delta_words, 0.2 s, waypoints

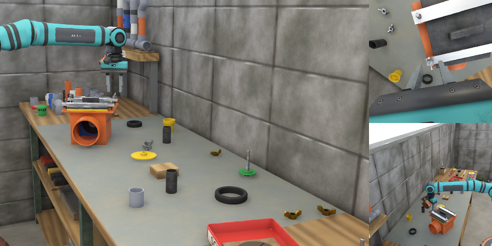R -296 334 1947, 0 100 0, -100 0 -2, 40. Camera 547, 1 24 97, 100 -2 0

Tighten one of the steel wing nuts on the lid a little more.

R down 21 cw 1
